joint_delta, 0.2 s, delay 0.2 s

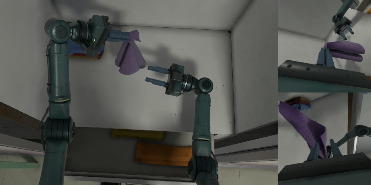R joints 35 -3 6 56 92 -84 91, 575 -21 971, 15 98 13, -99 15 1, 36. L joints 65 5 -5 62 66 -96 -131, 632 70 1149, 20 -85 -49, -28 43 -86, 4. Torso joints 426. Base. Camera 237 15 1916, 27 0 -96, 5 -100 1

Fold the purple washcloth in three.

R543484491420509481467500 L500500500500500500499499 B500500500
